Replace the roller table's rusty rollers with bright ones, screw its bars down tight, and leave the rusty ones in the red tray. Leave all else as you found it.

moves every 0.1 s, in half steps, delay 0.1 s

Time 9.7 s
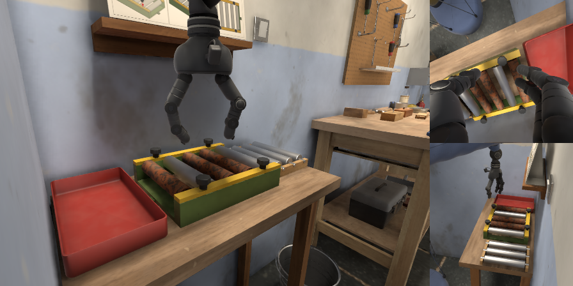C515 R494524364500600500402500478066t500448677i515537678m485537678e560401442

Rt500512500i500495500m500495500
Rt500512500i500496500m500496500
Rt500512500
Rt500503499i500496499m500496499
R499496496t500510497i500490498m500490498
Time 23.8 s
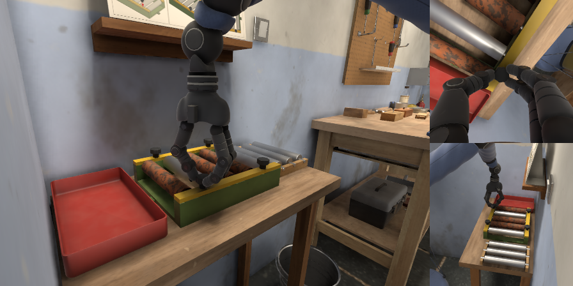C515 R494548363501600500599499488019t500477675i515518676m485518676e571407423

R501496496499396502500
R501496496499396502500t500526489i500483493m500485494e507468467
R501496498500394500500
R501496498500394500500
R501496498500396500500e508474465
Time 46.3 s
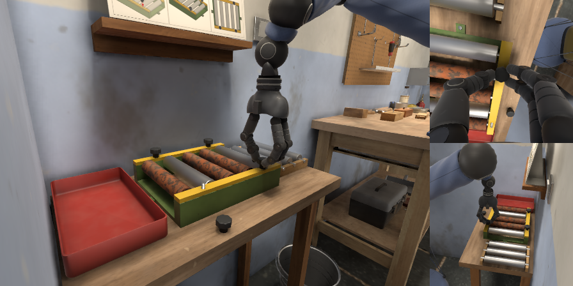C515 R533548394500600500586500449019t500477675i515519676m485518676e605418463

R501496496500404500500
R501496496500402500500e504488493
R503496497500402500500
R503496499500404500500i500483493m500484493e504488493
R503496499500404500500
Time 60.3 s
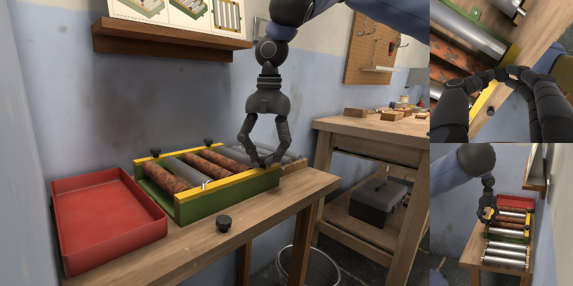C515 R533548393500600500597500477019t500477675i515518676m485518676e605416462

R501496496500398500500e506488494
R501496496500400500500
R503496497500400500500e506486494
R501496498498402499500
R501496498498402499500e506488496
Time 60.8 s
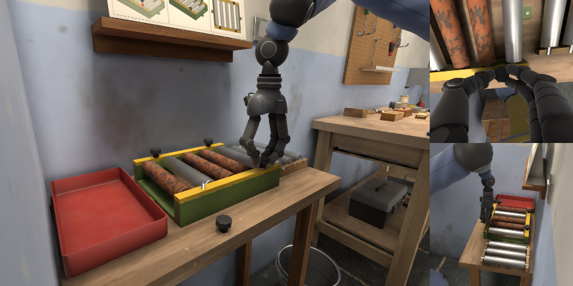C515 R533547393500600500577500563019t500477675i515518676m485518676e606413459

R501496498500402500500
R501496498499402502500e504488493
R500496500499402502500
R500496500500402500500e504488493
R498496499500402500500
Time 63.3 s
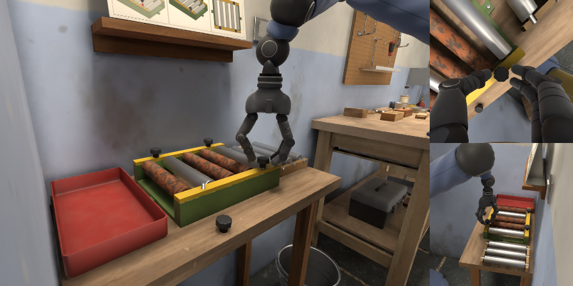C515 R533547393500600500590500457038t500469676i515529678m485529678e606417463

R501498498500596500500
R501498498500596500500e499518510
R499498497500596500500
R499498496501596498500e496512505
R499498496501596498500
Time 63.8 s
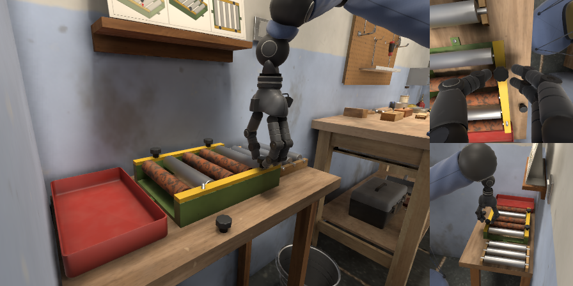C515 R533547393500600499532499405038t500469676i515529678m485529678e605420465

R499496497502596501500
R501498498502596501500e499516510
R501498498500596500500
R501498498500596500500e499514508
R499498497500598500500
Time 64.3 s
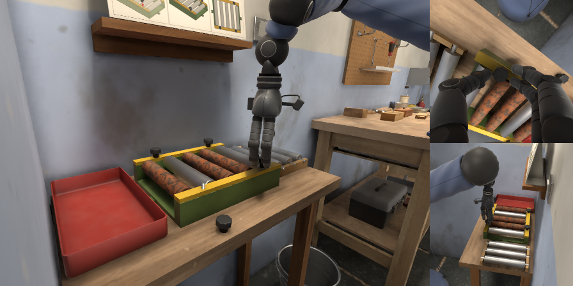C515 R533547393500600500439500421038t500469676i515529678m485529678e604424467

R499498497500596500500e497514508
R501498498500596500500
R501496498502596501500
R501498498502594501500t500503500i500498500m500496500e499514508
R501498498500564500500t500511500i500489500m500488500
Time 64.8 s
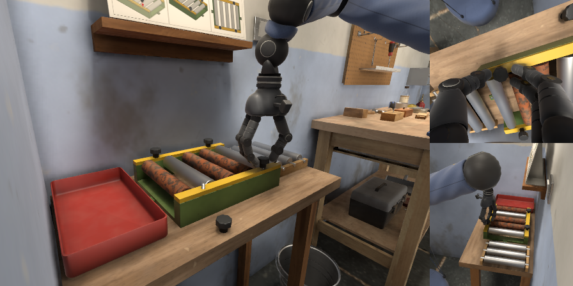C515 R533547393500600500401500488037t500469676i515529678m485529678e604427468

R501498496500530500500t500511500
R501498496500510500500t500499500i500495500m500494500
Ri500495500m500497499
Rt500511496i500494498m500493497
Rt500522493i500488496m500486495
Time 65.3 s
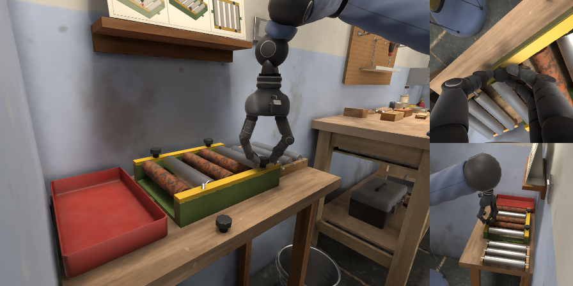C515 R533547393500600500400500503021t500474676i515517677m485518677e604428468

R501496498500494500500t500522492i500489495m500486495
R499496497500462500500t500523491i500487494m500484494
R499496497500426500500t500525490i500484494m500482493e503492497
R499496497500406500500t500528488i500483493m500480492
R499496496500402500500t500529487i500482492m500479491e506488496
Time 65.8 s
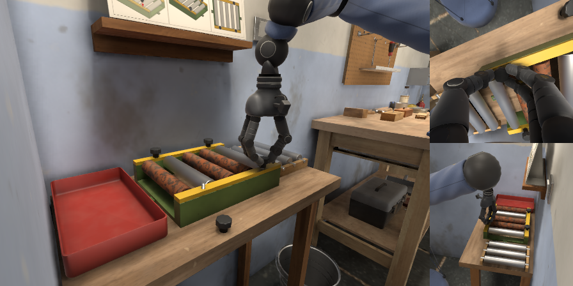C515 R533547393500600500409500459019t500476676i515517677m485517677e604426468

R499496497500400500500
R499496496500400500500e504488495
R497496495500400500500
R497496495500400500500e504488495
R499496496500400500500
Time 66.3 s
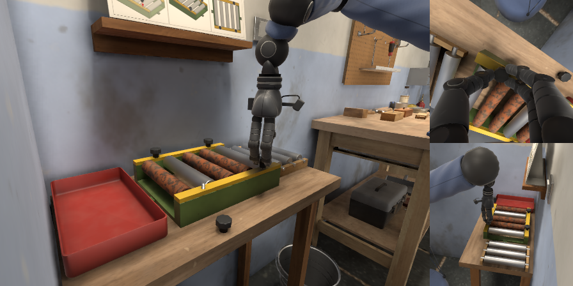C515 R533547393500600500475500403019t500476676i515517677m485517677e604423466

R499496496500400500500e506488496
R499496496500400500500
R499496496500400500500e505488497
R499496496498400499500
R499496496498400499500e506488496
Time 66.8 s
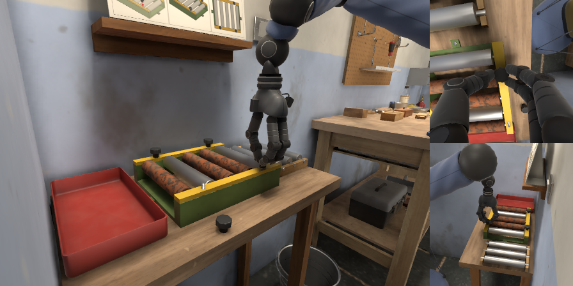C515 R533547393500600500561500421019t500476676i515517677m485517677e605419464

R499496496500400500500
R500496494499400502500e504486493
R501496496500400500500
R501496496500400500500
R501498496500400500500e506490496
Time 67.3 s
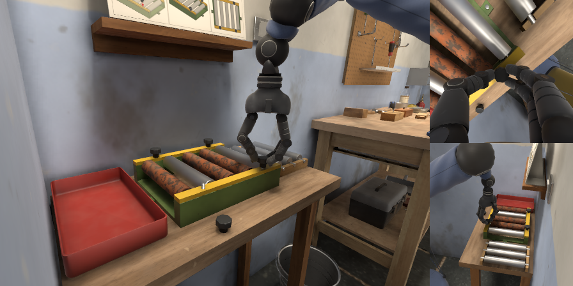C515 R533547393500600500600500499019t500476676i515517677m485518677e605416462

R501498498500402500500
R501496498500402500500e504488493
R501496498500402500500
R501496498500402500500e504490493
R501498498500402500500
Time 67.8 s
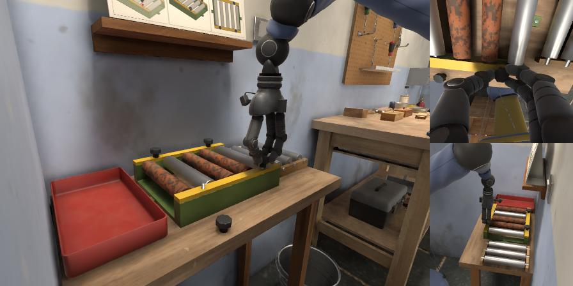C515 R533547393500600500562500579019t500476676i515517677m485518678e606412459

R499498497498402499500e503488492
R499498497498402499500
R499496497500402500500
R501496498500404500500e503488491
R501494498500402500500
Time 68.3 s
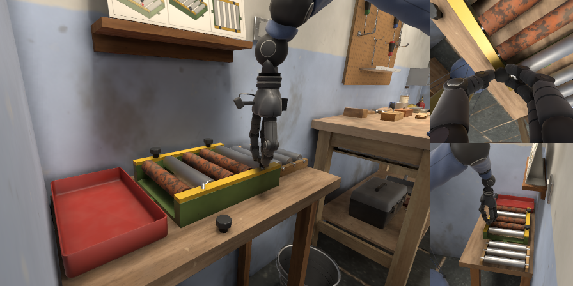C515 R533547393500600500468500595019t500476676i515517677m485518677e606408456

R499492497500408500500
R499490497500442500500e506490494
R501490498
hold
hold
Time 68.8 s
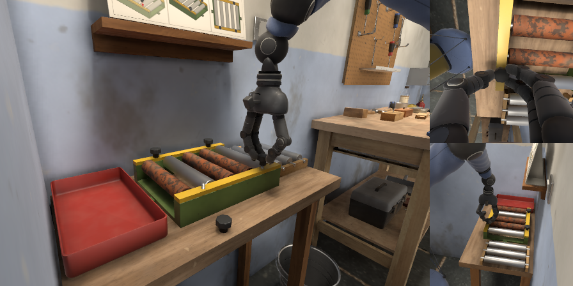C515 R533545393500600500437500578019t500476676i515517677m485518678e608405454

hold
R502482494500506500500
R506468489500518500500
R513474479502548501500e502540537
R518492470502576501500e482590566
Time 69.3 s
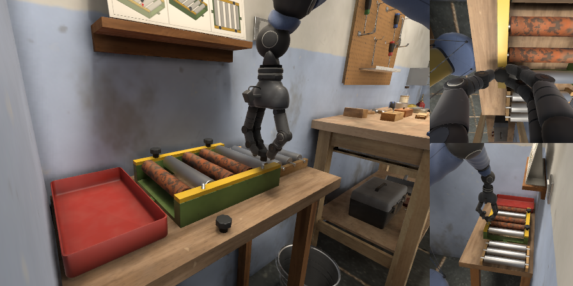C515 R535541390500600500458500591019t500476676i515517677m485518678e609407456

R520504471500590500500e478580552
R521504469500590500500e483538520
R522500465500588500500e487514502
R522502465501588498500e487512502
R518506470501588498500e486514504
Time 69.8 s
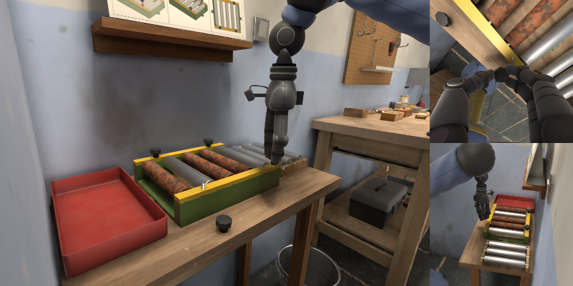C515 R540542383500600500538500592019t500476676i515517677m485518678e605417462

R517510476500588500500e487516502
R513524479500576500500e484522505
R512552483500546500500e468538506
R509576486500522500500e457552509
R505578491500512500500e459554509
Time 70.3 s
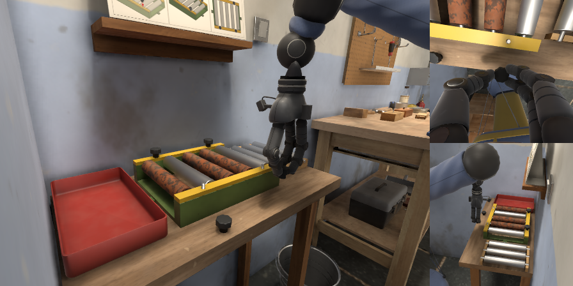C515 R543553379500600500576500565019t500476676i515517677m485518678e597424462

R501566496500508500500e469550511
R501546498e480538508
R501528496499504502500t500517494i500489496m500486495e490524505
R501512496501508503500t500503499i500498499m500498499e497512508
R501502498500508500500t500499500i500501500m500501500
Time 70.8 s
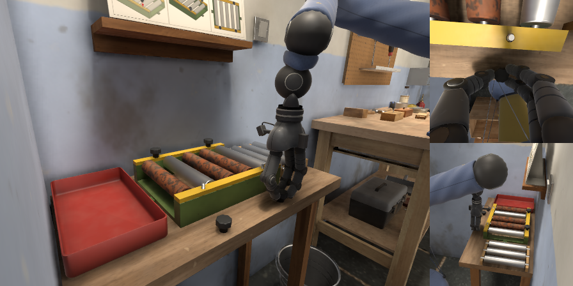C515 R543565379500600500580500560021t500475676i515518677m485519678e591432463

R501500498500504500500t500498500i500502500m500502500
Rt500497500i500503500m500503500
Rt500494500i500508500m500509500
Rt500493500i500511500m500511500
Rt500497500i500508501m500507500
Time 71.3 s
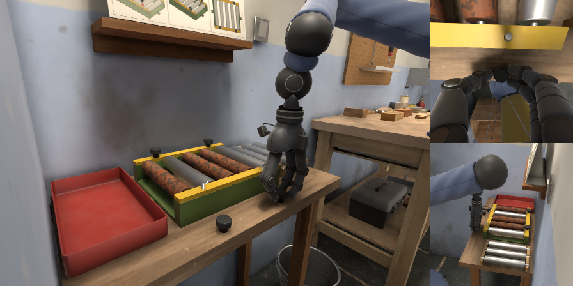C515 R543565379500600500581500559035t500469676i515526677m485527678e591432464

Ri500504501
R501488498
R501468498
R501444498
R497416497e540450495
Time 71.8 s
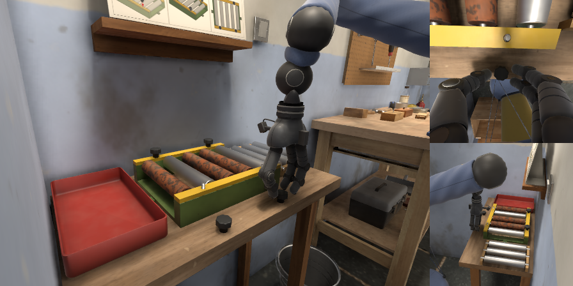C515 R543559379500600500581500559039t500468676i515530678m485530678e594429463

R490408499500514500500t500501500i500499500e541448491
R478430501500548500500t500507499i500495499m500495499e525468494
R467462504501578498500t500501500i500499500m500499500e503492497
R461478504501592498500t500508498i500493499m500494499e491504497
R456482504500594500500t500499501i500500501m500500501e488510498
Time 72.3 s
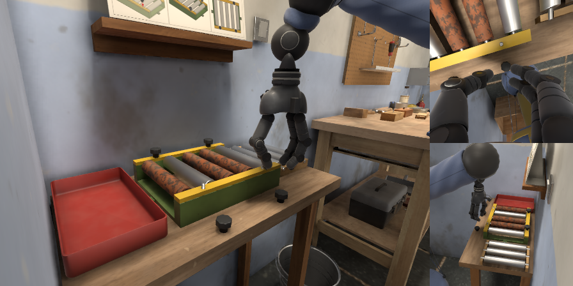C515 R535544380500600500600500505029t500474675i515525678m485526677e599421461

R456482504502594501500e486508497
R457484502502594501500i500502500e482510496
R459488503502594501500e482512496
R462498506500586500500e483518501
R464516507500566500500
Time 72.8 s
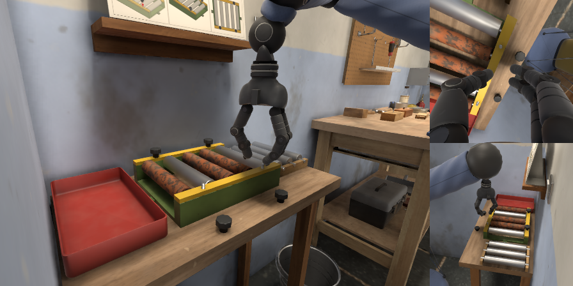C515 R525541382500600500576499435033t500471677i515527678m485527678e594423460

R472534507502542501500
R484550505502520501500
R495550503
R500540500
R501524498t500506500i500494501m500494500
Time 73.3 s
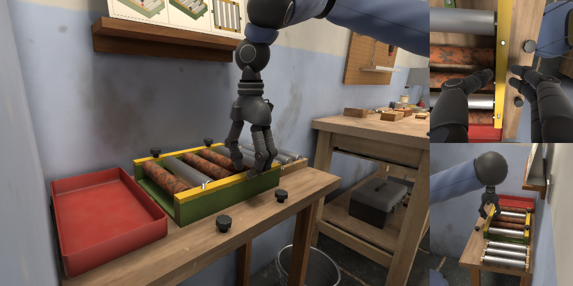C515 R521553384501600500561499421033t500471677i515527678m485527678e588432461

R501512496i500490501
Rt500506500i500495500m500494500
Rt500506500i500495500m500494500
R499498497t500508497i500493497m500494498
Rt500517493i500486495m500488495e502498501
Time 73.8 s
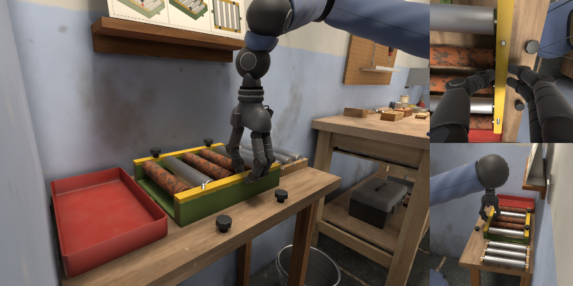C515 R521555384500600500561500421020t500478677i515520679m485520678e587433461

Rt500521490i500482493m500484493
Rt500519492i500484494m500486495
R503494499499500502500t500519492i500483494m500485495
R503484499496500507500m500485494
R503472497493500508500
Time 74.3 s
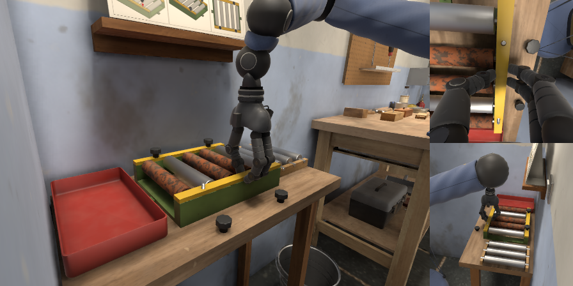C515 R521554384498600499561500421018t500479676i515520678m485520678e590432462

R503462497
R499460496
R499468496
R499478497
hold
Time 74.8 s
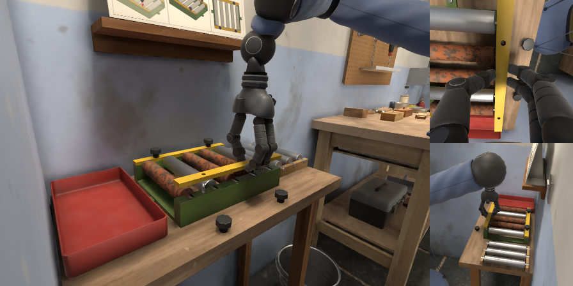C515 R521546383496600497562500421018t500479676i515520678m485520678e594429464

hold
hold
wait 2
R512496483
R527498465e494494492
R539504446501502498500e482494483
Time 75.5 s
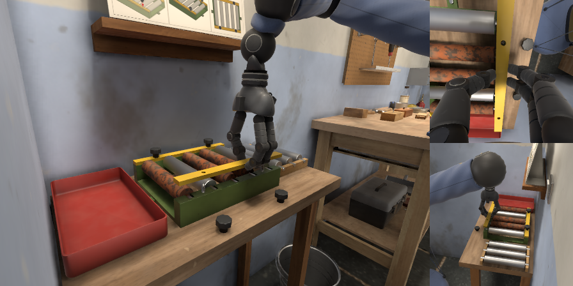C515 R523546380497600497561500421018t500479676i515520678m485520678e593428463

R547512436e473502480
R539534448501502498500e467518485
R526550467501502498500
R514554484
R505548491
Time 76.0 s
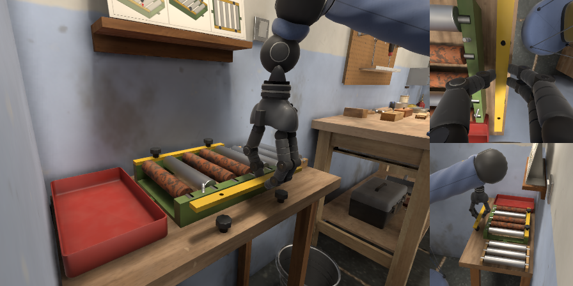C515 R532555370498600498560499420018t500479676i515520678m485520678e584432459

R502536494
R501524496t500514495i500487496m500488496
R501512498500500500500t500505499i500496499m500496499
Rt500499500i500501500m500501500
Rt500498500i500502500m500502500
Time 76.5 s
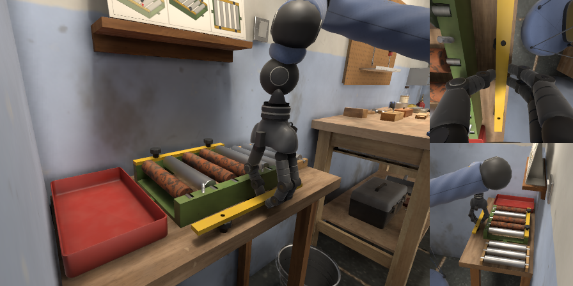C515 R532562369499600498560499420020t500478677i515520678m485520678e581437459

Rt500497500i500503500m500503500
Rt500496500i500504500m500504500
Rt500494500i500507500m500506500
Ri500505500
hold
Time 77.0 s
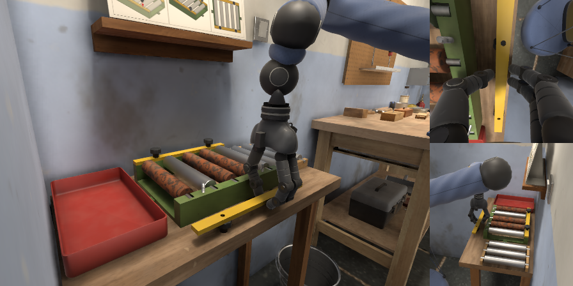C515 R532562369499600498560499420032t500472677i515526679m485526678e582437459

R501494498
R501474498
R501450498e523466499
R493424502502510501500e531450496
R478412507502524501500t500499500i500502500m500501500e532450494
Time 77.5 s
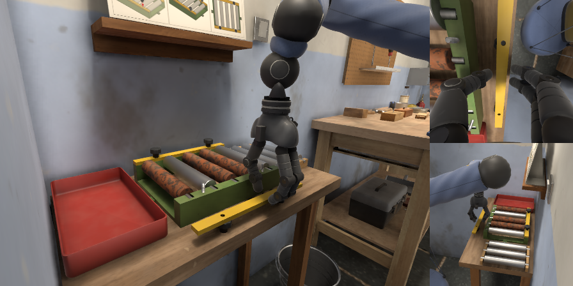C515 R531553370498600498558499418036t500470677i515528679m485528678e586430458

R453436520505554504500e515470492
R432468532506582506500e492492487
R421488539508596509500e479506487
R419490540507598511500e479498482
R421490539506596515500e486472468
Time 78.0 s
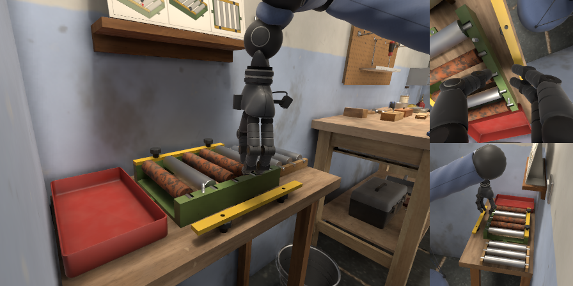C515 R516544378494600504500504400038t500469677i515530679m485529678e584426455

R422486537505594516500e491446453
R422486537504594520500e487460458
R419488538501596522500e479492476
R418490542501596523500e474510483
R418492542498596525500e475492468
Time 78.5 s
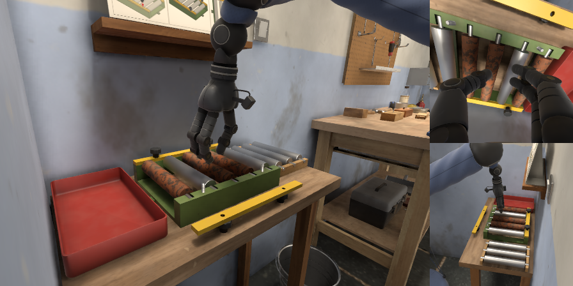C515 R495541389488598514422500437038t500469677i515530679m485529678e580419445

R419490540497596527500e475494468
R419486538499596529500e469512479
R419494540495594532500e465532490
R419498540495588532500e465536492
R421506541497558522500e461538489
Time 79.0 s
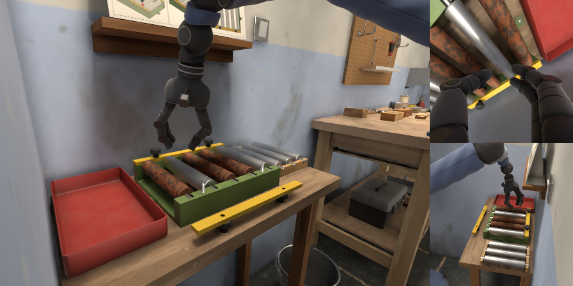C515 R473539401481595524405476519038t500469677i515530679m485529678e572422440

R421514539501524511500e463536485
R436526533501506504500e468534489
R458536524t500504500i500495500m500496500
R476534515t500512500i500487500m500488500
R490530509t500507498i500494498m500494498
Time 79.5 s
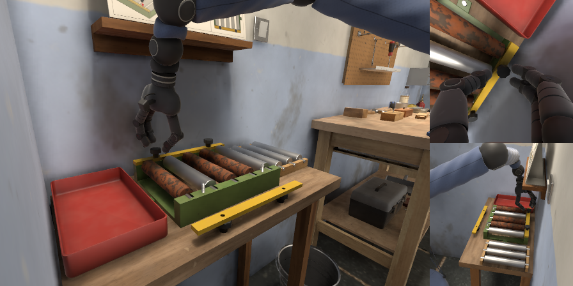C515 R457547411480594526412471537029t500474677i515525679m485525679e564430437

R497516501t500502499i500497499m500497499
R498506499t500504499i500497499m500497499
Rt500515496i500488497m500488497
Rt500525490i500481493m500480493
R498504499502498501500t500529487i500480492m500477491
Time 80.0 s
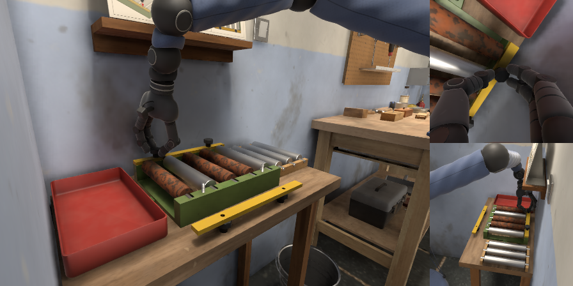C515 R456548411479594526412470537021t500477676i515518677m485521678e564431438

R498504499503494499500
R498504499503486497500
R498504499510456489500
R498504499517422480500e500476481
R497504497521406475500
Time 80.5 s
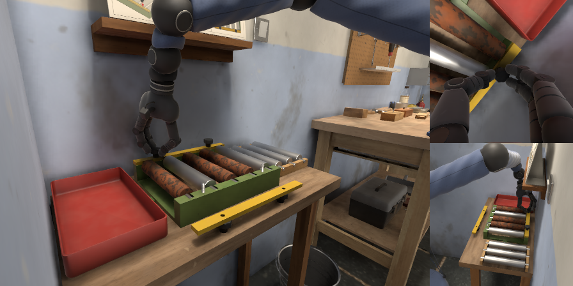C515 R457548411479594527403477506019t500477676i515516676m485520677e564428436

R497502497522402472500
R497502497522400472500t500529487i500484495e496472469
R499504497522400472500t500531486i500486495m500481493
R499502497524400472500e496470463
R499504497525400470500t500532485i500489497m500484495
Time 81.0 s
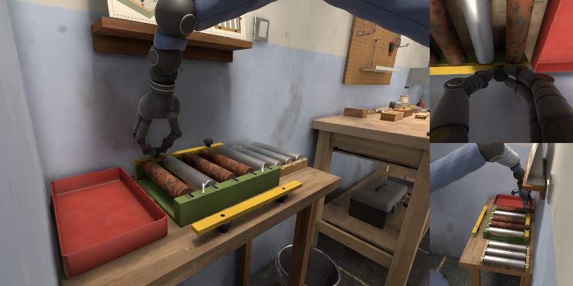C515 R456548411478594526434505425018t500474678i515513674m485517676e565419429

R499502497525402470500e493470453
R499502497525402470500
R499502497526400473500i500491499m500487497e490470448
R497502497526404473500
R496502499519436481500
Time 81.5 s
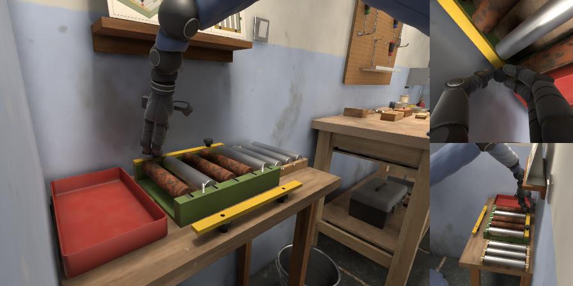C515 R457548411478594525510528405018t500473678i515513674m485515674e565410419

Rt500535482m500489498
Rt500534483i500488496
hold
R497510495t500524490m500487496
R498510493t500506499i500494498m500494498
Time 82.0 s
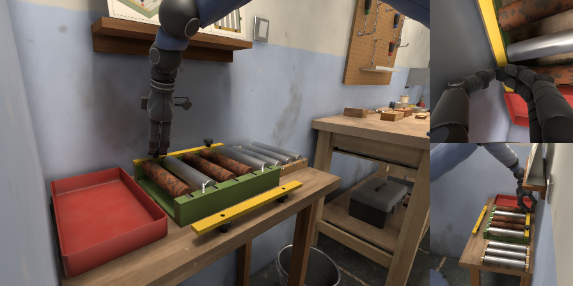C515 R457547412479594527530532410011t500483674i515516677m485516676e565409416

R498508493500500500500t500490504i500499499m500500499e494518513
R501496492t500488504i500501499m500502499e499522529
R505484491t500488504i500503500m500504500e505522540
R520476498494516504500t500490502i500505500m500505500e515530562
R538470507490540511500t500494500i500510501m500509501e526538585
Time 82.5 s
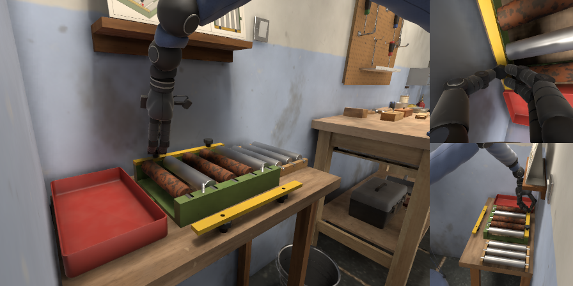C515 R458545410479594527525532409024t500472677i515518676m485519676e567412424

R554476522485564518500i500510501m500509502e536536588
R561488531482582521500i500508501m500508502
R564494534482590523500
R564494534481590525500e545522568
R562496534481588525500e547516560
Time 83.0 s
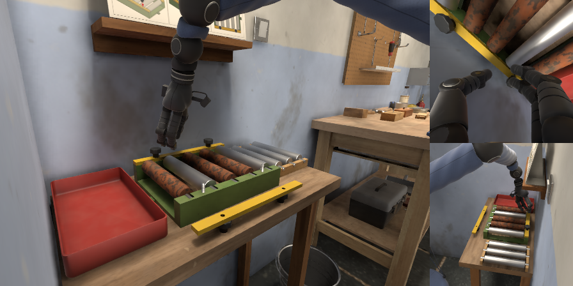C515 R474541419478594527453514413037t500469676i515528677m485528678e580419445

R561496531482584523500e546504545
R558496534482586523500e546508545
R557496538480588523500m500501500e548518552
R552500545479590525500e550528557
R548502550481588525500e548532557
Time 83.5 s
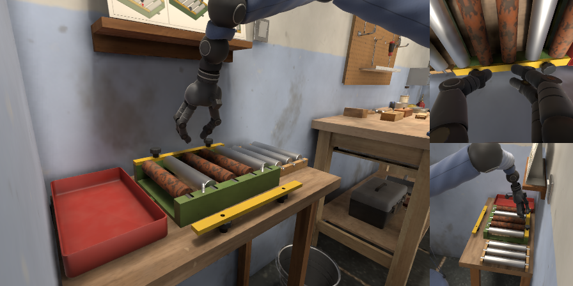C515 R488541428478594527407488466037t500469676i515529677m485529678e594422459

R538504549482582523500e543530548
R531506546483572520500
R518514536489552513500
R506524525495530509500t500501500m500499500
R497530514499512504500t500509500i500491500m500491500
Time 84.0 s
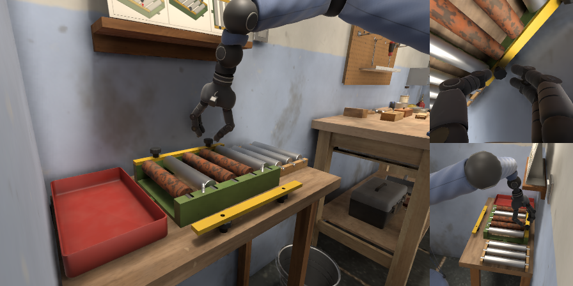C515 R496545440478594527410470531038t500469676i515529677m485529678e602429468

R496526507500504500500t500511500i500489500m500489500
R497514503t500507500i500493500m500493500
Rt500507498i500497499m500497499
R497504501t500517493i500491496m500489495
Rt500526488i500483493m500481492
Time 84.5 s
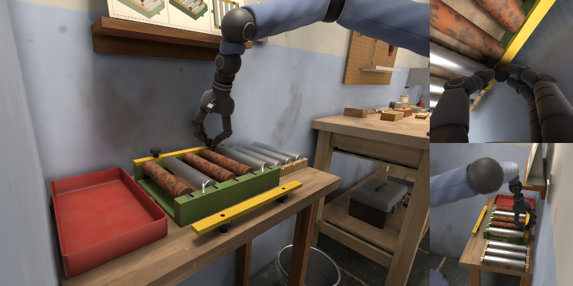C515 R496548442479594528410470533022t500476676i515520677m485522678e601431469

Rt500525488
R497502501502496501500i500486494
R496502501503488499500e502498501
R496500501510462491500
R496500499517430480500
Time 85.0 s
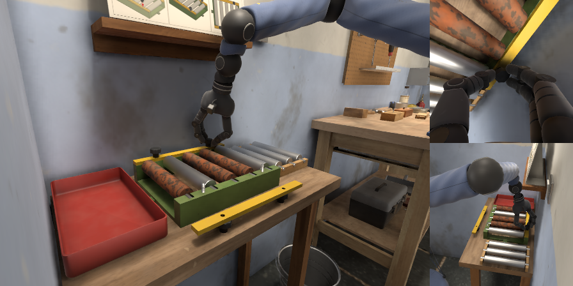C515 R496549442479594527408472527020t500477675i515518676m485521677e601430468

R496500499521410475500e499484489
R496500499522404474500
R497500497522402472500i500490497e496480486
R497500497522402472500
R497500497524402472500t500527487i500492498m500486495e494476481
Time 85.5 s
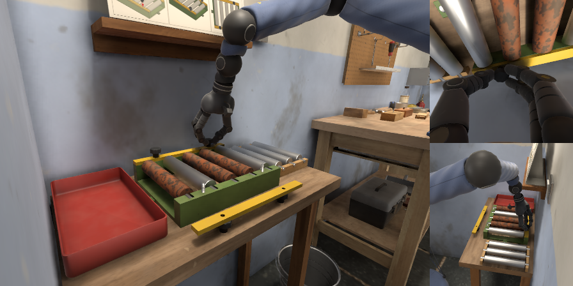C515 R495549442478594527420499439019t500475676i515515673m485518675e601424465

R499500497525402470500
R499498497525404470500t500528487i500494500m500488496e489476475
R497500497525404470500
R497498497527402471500e487474475
R497498497526404473500m500491499
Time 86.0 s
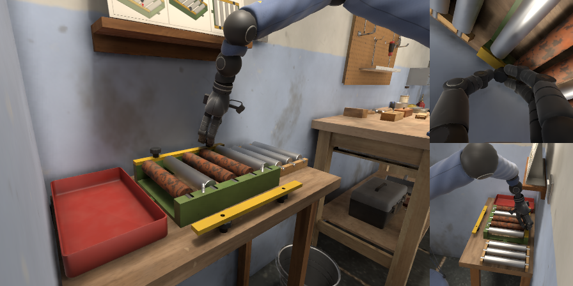C515 R496549442478594526489524404019t500474677i515514673m485516673e601418461

R497500497520430479500t500530485e487480477
R497502495511468491500
hold
Rt500528487i500490497
R497506495503498499500t500524489i500490497m500491498
